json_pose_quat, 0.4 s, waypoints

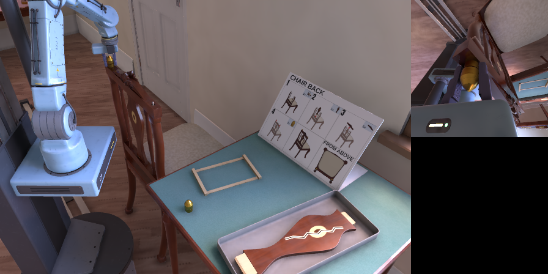R 157 451 979, 0 -1 -100, 97 25 0, 28. Base. Camera 572 -908 1645, -1 78 -62, 100 1 0
{"arm": {"position": [0.157, 0.451, 0.979], "rotation": [0.001, 0.614, 0.789, -0.003], "gripper": 0.028}, "base": [0.000, 0.000, 0.000]}

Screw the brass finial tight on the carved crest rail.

{"arm": {"position": [0.156, 0.440, 0.979], "rotation": [0.003, 0.858, 0.513, -0.001], "gripper": 0.000}}
